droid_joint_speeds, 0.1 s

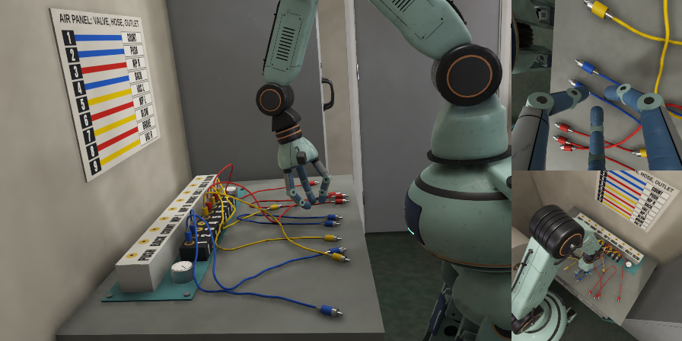R joints 6 30 126 5 36 6, 318 -22 908, -27 8 -96, 92 -28 -28, 24, tips 0 -20 146, 17 10 146, -17 10 146. Torso joints 322. Base. Camera 253 1000 1271, 18 -95 -26, -98 -16 -11

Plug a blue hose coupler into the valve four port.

[-0.24, 0.14, 0.31, 0.07, -0.49, -0.05, 0.83, 0.000, 0.000, 0.000, 0.000, 0.000, 0.000, 0.000, 0.000, 0.000, 0.000, 0.000, 0.000, 0.00]
